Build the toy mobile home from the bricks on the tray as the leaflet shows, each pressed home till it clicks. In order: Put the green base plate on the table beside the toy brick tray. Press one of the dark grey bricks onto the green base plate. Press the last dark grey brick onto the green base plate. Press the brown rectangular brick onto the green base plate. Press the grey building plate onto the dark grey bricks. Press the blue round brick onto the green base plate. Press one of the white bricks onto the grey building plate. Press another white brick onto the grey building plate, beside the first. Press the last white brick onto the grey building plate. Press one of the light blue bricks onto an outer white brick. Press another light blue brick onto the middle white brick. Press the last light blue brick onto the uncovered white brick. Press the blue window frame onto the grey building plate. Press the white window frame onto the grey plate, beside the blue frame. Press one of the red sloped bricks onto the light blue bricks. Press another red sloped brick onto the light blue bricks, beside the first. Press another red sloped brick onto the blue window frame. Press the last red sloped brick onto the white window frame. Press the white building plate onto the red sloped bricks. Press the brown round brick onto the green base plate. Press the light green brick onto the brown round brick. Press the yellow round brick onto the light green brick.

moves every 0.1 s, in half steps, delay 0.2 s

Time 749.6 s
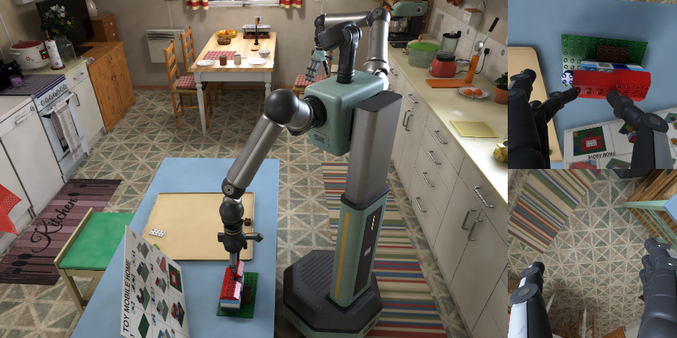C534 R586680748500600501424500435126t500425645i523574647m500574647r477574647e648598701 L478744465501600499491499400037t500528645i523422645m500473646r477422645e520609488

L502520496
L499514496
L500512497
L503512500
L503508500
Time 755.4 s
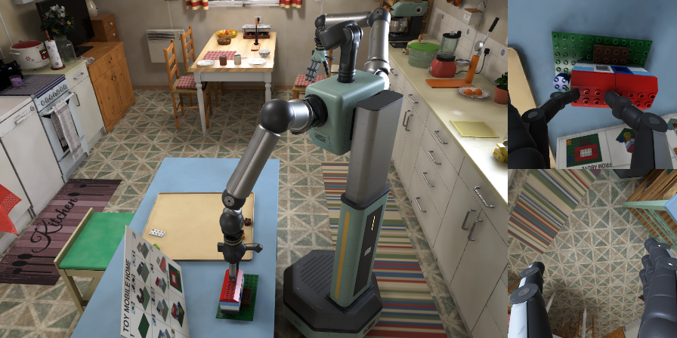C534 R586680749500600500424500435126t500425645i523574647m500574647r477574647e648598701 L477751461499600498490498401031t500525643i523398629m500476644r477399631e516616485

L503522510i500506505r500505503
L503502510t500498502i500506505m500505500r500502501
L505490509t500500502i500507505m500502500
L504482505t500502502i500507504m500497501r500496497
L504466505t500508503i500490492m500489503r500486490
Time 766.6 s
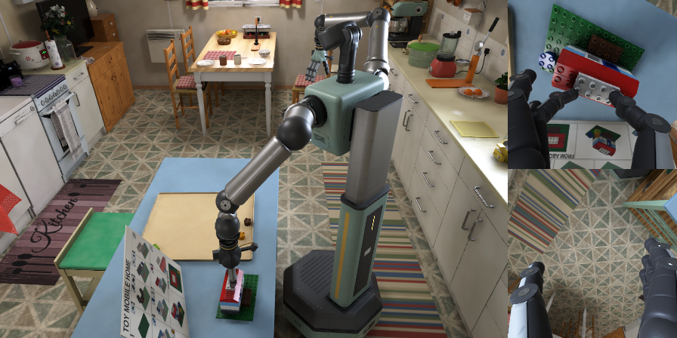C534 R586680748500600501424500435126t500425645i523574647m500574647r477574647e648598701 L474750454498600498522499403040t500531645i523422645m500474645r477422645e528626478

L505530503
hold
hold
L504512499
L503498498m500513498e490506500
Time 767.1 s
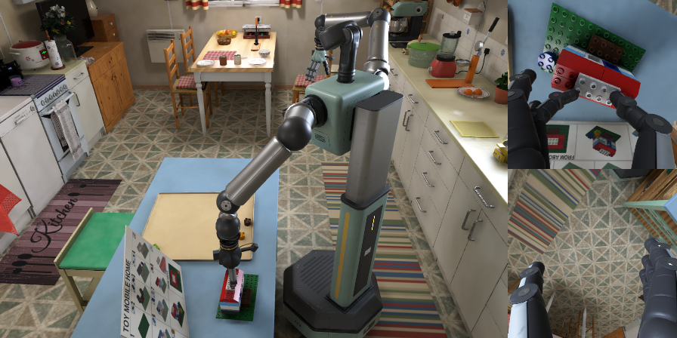C534 R586680748500600500424500435126t500425645i523574647m500574647r477574647e648598701 L474750455498600498523498403040t500532644i523422645m500474644r477422645e528626478

L503496498t500493499i500494497m500508499r500494497
Lt500501500i500486492m500499500r500483491
Lt500505501i500481489m500493501r500480488
Lt500506501i500485490m500491501r500483489
L504498502i500489492r500489491
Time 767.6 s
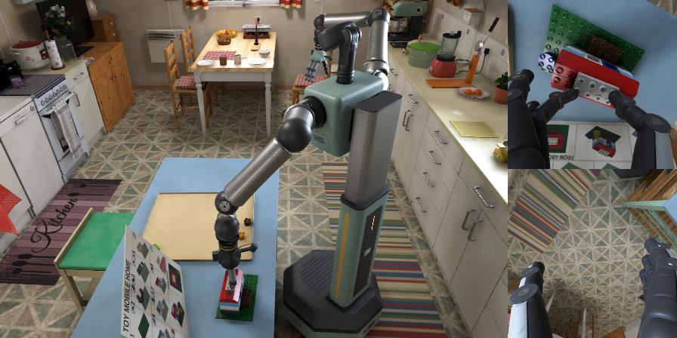C534 R585679747500600501424501435126t500425645i523574647m500574647r477574647e648598700 L473750454499600499522499403040t500531644i523417643m500473646r477417642e529626478

Lt500503500i500492494m500496500
Li500495496
L504498499i500497497r500496496
L504478505i500499499r500496496
L505458516t500498500m500502500r500496496
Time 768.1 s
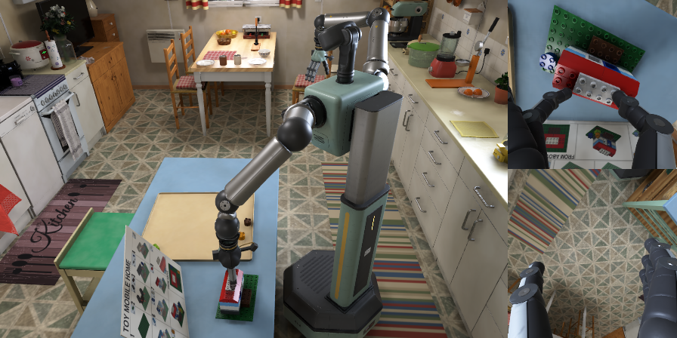C534 R585680748500600501424501435126t500425645i523574647m500574647r477574647e648598701 L474749454499600499522499403054t500536645i523399630m500465646r477401633e529626478

L511458553500498500500t500494500m500505500
L515472590502494499500t500491500m500508500
L518492616503490500500t500496500m500503500
L520508625502488499500t500496499i500502502m500506499r500497497
L518516626502488499500t500498500i500500501m500501500r500496496
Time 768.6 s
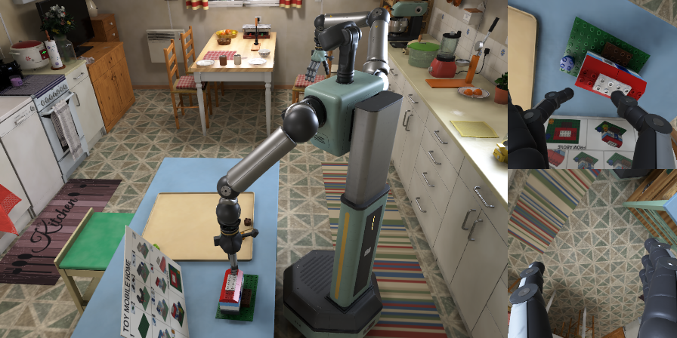C534 R586680748500600501424500435126t500425645i523574647m500574647r477574647e648598701 L475741469499600499525499403044t500531645i523397629m500470647r477402633e535619480

L519520630503488498500t500495500m500504500e463528491
L519520628504488499500t500499500m500500501e453534492
L519520630503490500500t500495499i500501501m500507499r500496497e435536495
L520520629502490499500t500499500i500499499m500501500r500495496e416540500
L519520630502488499500t500499500m500502500e400546505
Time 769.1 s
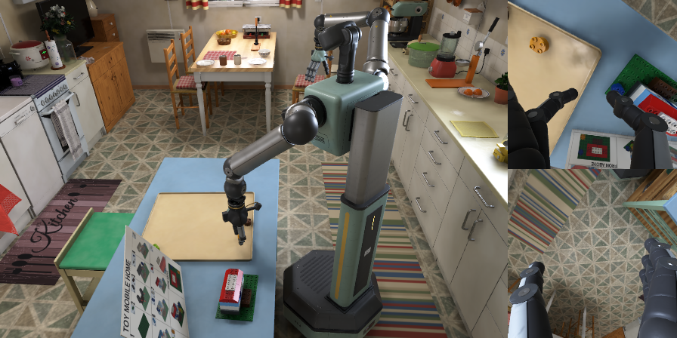C534 R585680748500600501424501435126t500425645i523574647m500574647r477574647e648598701 L479745501500600500536501407037t500528645i523398630m500473646r477402633e532622479

L519520628502488499500t500495499i500501500m500506498r500499499e384554518
L518522626502488499500t500499500i500499499m500501500r500499499e371560528
L516526607502490499500t500497499i500499499m500504499
L514530586t500501500i500496496m500497501r500497497
L511534555501498502500t500501501m500498501
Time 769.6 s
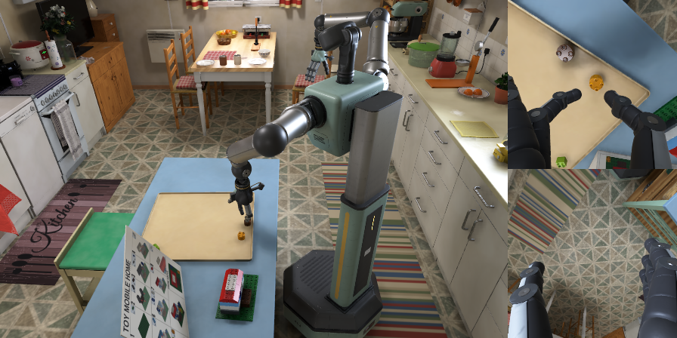C534 R585680748500600501424501435126t500425645i523574647m500574647r477574647e648598700 L483751537500600501545501411028t500524644i523401632m500479645r477400631e508633481

L508534529
L507520509
L504506502
hold
hold
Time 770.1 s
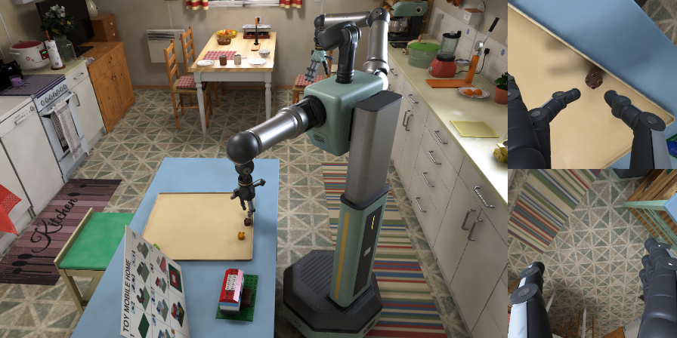C534 R585680748500600501424500435126t500425645i523574647m500574647r477574647e648598700 L485759551500600502548501412031t500525645i523401632m500477646r477399631e491643489

L502518499497500500500
L502534499
L502538499497498500500
L503532498
L503528498
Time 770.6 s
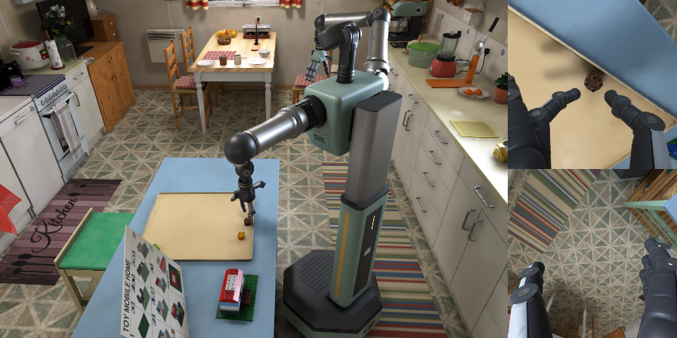C534 R586680748500600501424500435126t500425645i523574647m500574647r477574647e648598701 L485763551500600501548500412032t500525645i523401632m500476647r477399631e488644491

L504520499
hold
hold
hold
Lt500496500i500496497m500503500r500498498
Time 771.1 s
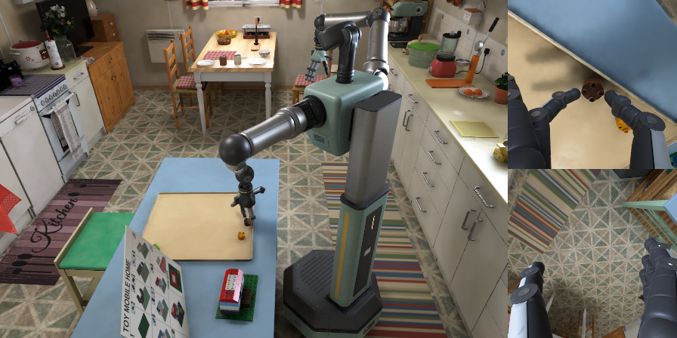C534 R586680748500600501424500435126t500425645i523574647m500574647r477574647e648598701 L485769551501600500548500412032t500525645i523401632m500476647r477399631e484647494

Lt500492500m500507500
Lt500489500m500510500
hold
Lt500496498i500501500m500506498r500498498
Lt500492497i500503503m500511496r500501500
Lt500492497i500506505m500512496r500502501
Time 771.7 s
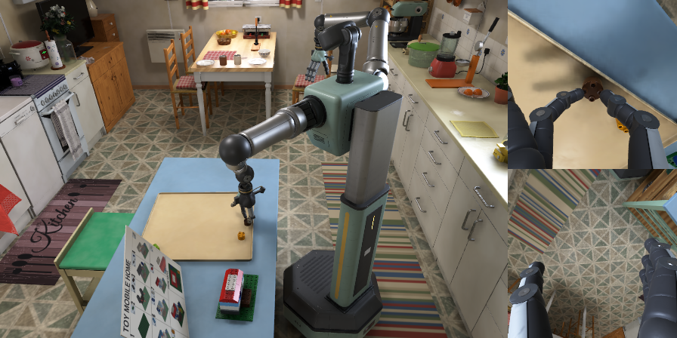C534 R586680748500600501424500435126t500425645i523574647m500574647r477574647e648598701 L485769551500600500548500412019t500518646i523398629m500482647r477400632e484647494

Lt500493498i500506505m500512496r500502502
Lt500492497m500514495r500501501
Lt500491497i500503502m500515494r500501501
Lm500516494r500502501
L502492496t500490496i500499499m500517493r500503502
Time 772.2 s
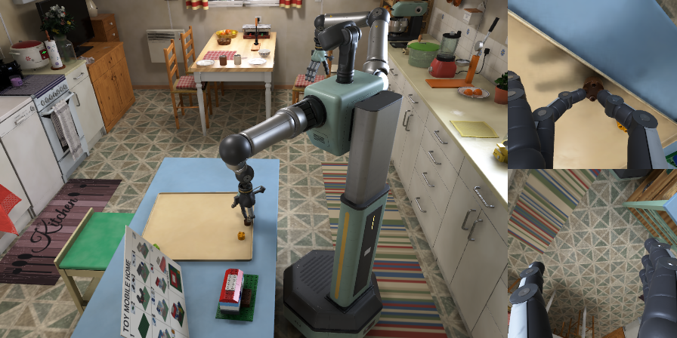C534 R586680748500600501424500435126t500425645i523574647m500574647r477574647e648598701 L485768551500600500548500412014t500515644i523407637m500484647r477405636e484647494

L504472492t500489496i500499499m500519493r500503502
L506456472i500499499r500506504e539478472
L508452440501496502500i500499499m500518493r500506504
L514462408501494502500
L516478388500492500500i500497498r500503502
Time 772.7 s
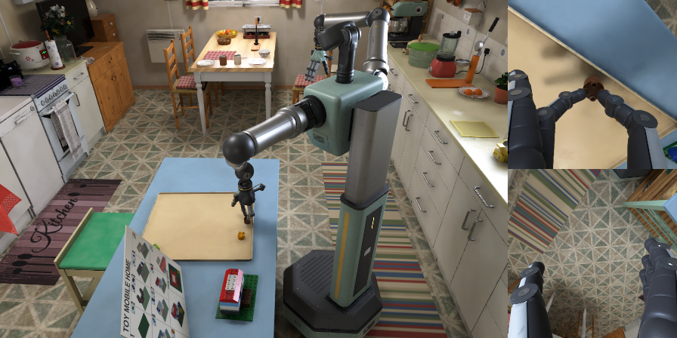C534 R585680748500600501424501435126t500425645i523574647m500574647r477574647e648598700 L485763548500600500548500412014t500516645i523413641m500485647r477409638e490643490

L513490380500492500500e593454472
L511494379500492500500e586466480
L513496378502490499500e573472489
L513498378502490499500e552474498
L515500376500490500500e508462514
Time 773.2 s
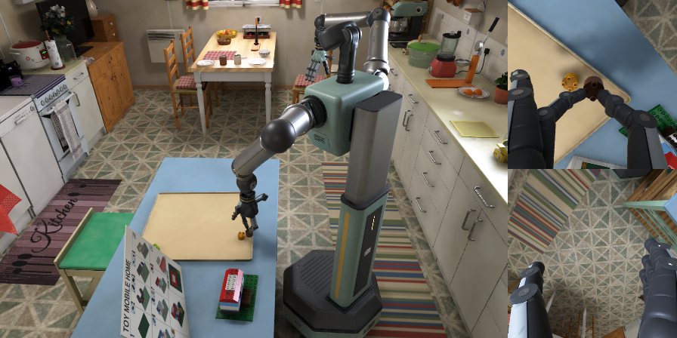C534 R586680748500600501424500435126t500425645i523574647m500574647r477574647e648598701 L488757519500600500555500416014t500516645i523414642m500485647r477414642e520627479

L516502378500490500500e464450529
L515506386500492500500e442460530
L511512404e444488519
L508518430498498501500e460512504
L506526459
